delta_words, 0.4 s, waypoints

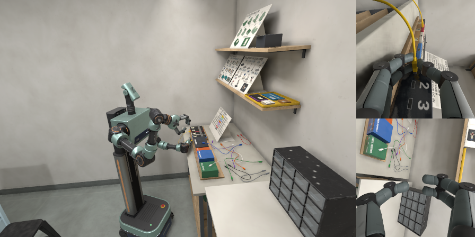R 22 461 1068, 71 51 48, 46 -86 23, 21, tips 0 -19 129, 12 19 131, -12 19 131. L 59 932 1763, 30 16 94, 14 -98 13, 2, tips 0 9 145, 12 -10 147, -12 -11 147. Base. Camera 1800, -3 35 93, 100 8 0

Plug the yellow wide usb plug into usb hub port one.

R right 0 tipaway 0 close 1t500500500i500500500m500500500 L right 4 near 2 tipaway 2 ccw 3 tipright 1 close 2t500482490i500517492m500516493 B500500500
